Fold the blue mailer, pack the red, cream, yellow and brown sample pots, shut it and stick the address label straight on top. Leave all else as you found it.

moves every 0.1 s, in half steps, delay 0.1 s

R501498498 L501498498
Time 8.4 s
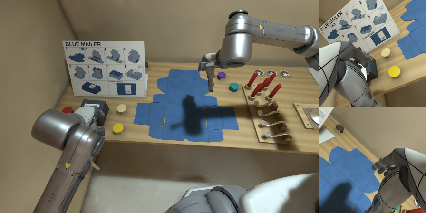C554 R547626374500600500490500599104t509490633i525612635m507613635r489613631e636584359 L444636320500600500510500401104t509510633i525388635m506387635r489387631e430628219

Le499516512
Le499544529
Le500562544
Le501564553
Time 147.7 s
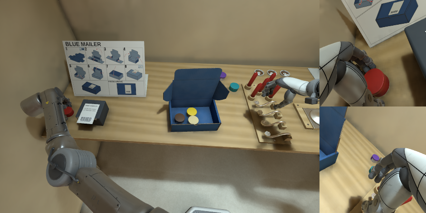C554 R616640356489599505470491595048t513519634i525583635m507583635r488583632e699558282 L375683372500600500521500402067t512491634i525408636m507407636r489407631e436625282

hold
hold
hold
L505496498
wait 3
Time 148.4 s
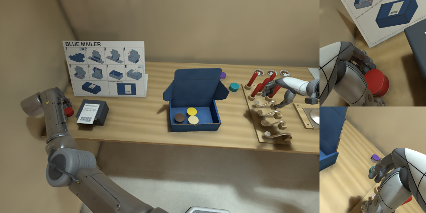C554 R616640356489599505470491595048t513519634i525583635m507583635r488583632e699558282 L376683373500600500521500402067t512491634i525408636m507407636r489407631e436625282

Lt501497500i500502500m500504500r500503500
Lt501493500i500506500m500507500r500507500
Lt502490500i500509499m500510499r500510500
Lt502489500i500510499m500511499r500511500
Lt501497500i500505500m500505500r500505500
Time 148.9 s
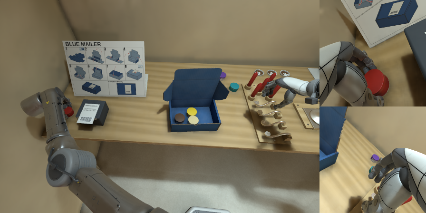C554 R616640356489599505470491595048t513519634i525583635m507583635r488583632e699558282 L376683373500600500521500402048t513481634i525417635m507417635r489417632e436625282

Lt500498500i500504500m500504500r500504500
Lt500496499i500502500m500501500r500504500
Lt501482497i499508499m499504499
Lt502472493i499514497m499507498r500502500
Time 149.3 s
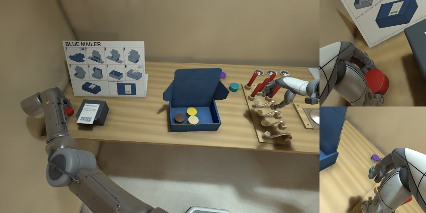C554 R616640356489599505470491595048t513519634i525583635m507583635r488583632e699558282 L376683373500600500521500402044t514479634i525419635m507419635r489422631e436625282

Lt502475494
L503474495t502477495i499515497m500509498r500501500
L503432495t501480496i499514498r500502500
L504398495t501483496i499512498m500508498
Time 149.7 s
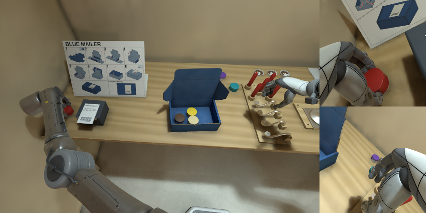C554 R616640356489599505470492595048t513519634i525583635m507583635r488583632e699558282 L375674373500600500521500402042t514478634i525419635m506420635r489424631e434623280

L507390494t500485497i499510498m500506498
L528402493500502500500t500488498i499508499m500505499
L564426485500504500500t500489498e466480436
L597456476501506498500t500490498i499507499m500504499
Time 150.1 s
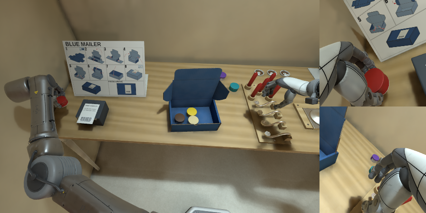C554 R616640356488599505470492595048t513519634i525583635m507583635r488583632e699558282 L382657371499600500520500402043t514479634i525419635m506420635r489425631e428617270

L619482471501506498500t500490498
L629496469499508497500t500490499
L631500470499508497500t500489498
L630500472499508497500t500488498
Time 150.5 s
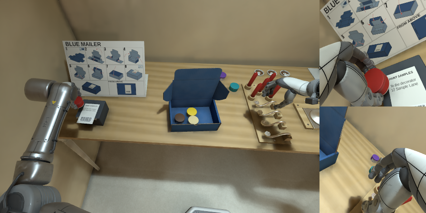C554 R616639356488599505470491595048t513519634i525583635m507583635r488583632e699558282 L408655365498600500515501401043t514479634i525419635m506420635r489425631e422616253

L630500472500508496500t500488498
L628498471500508496500t500489498
L628500471499508497500t500489498
L629498473499508497500t500489498
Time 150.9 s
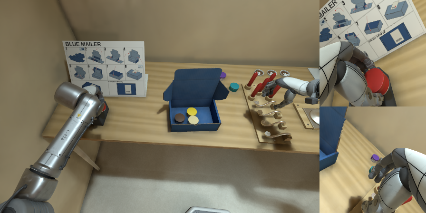C554 R616639356489599505470491595048t513519634i525583635m507583635r488583632e699558282 L436655360499600501509501400043t514479634i525419635m506420635r489425631e422617247

L630500472499508497500t500489498
L630500472499508497500t500489498
L630498472499508497500t500489498
L630498472499508497500t500489498
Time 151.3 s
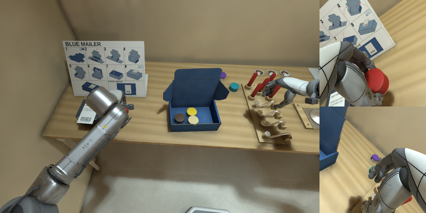C554 R616640356489599505470491595048t513519634i525583635m507583635r488583632e699558282 L467656353499600500503500400043t514479634i525419635m506420635r489425631e423621251

L627498473499508497500t499489498
L629498474499508497500t499488498
L629498474500508500500t499488498m501504499
L628500480500508500500t499488498
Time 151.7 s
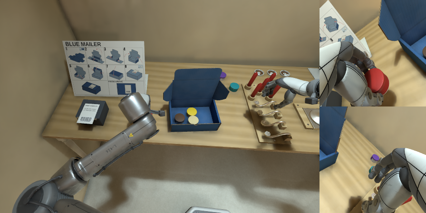C554 R616640356489599505470491595048t513519634i525583635m507583635r488583632e699558282 L495656348499600501498501400043t514479634i525419635m507420635r489425631e428628263

L624502493499506497500t499489498
L617502508499506497500t499489498
L613504521498508499500t499489498
L610506529500508500500t499489498
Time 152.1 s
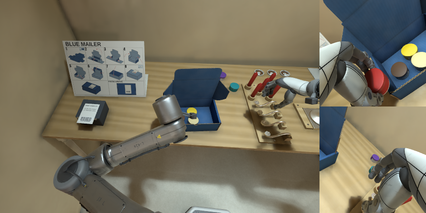C554 R616640356489599505470491595048t513519634i525583635m507583635r488583632e699558282 L517657350500600500494500400043t514479634i525419635m507420635r489425631e442637284

L609506531501506498500t499489498
L607506532501506498500t499489498
L605506531500508500500t499489498
L605506531500506500500t499489498
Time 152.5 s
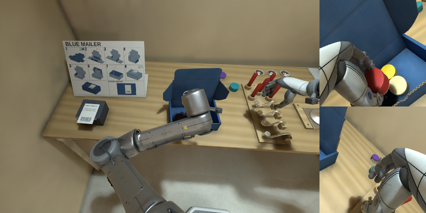C554 R616640356489599505470491595048t513519634i525583635m507583635r488583632e699558282 L540659357499600500489500401043t514479634i525419635m507420635r489425631e462643301

L607506531501506498500t499489498
L582504522t499489498
L538502509503502499500t499489498
Lt499489498
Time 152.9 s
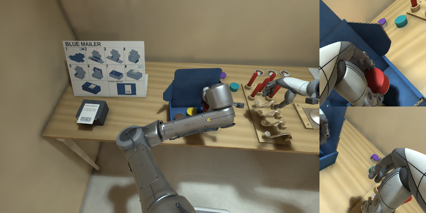C554 R617640356488599505470491595048t513519634i525583635m507583635r488583632e699558282 L557660362499600500486500401043t514479634i525419635m507420635r489425631e476644310

Lt499489498
Lt499489498
Lt499489498
Lt499489498
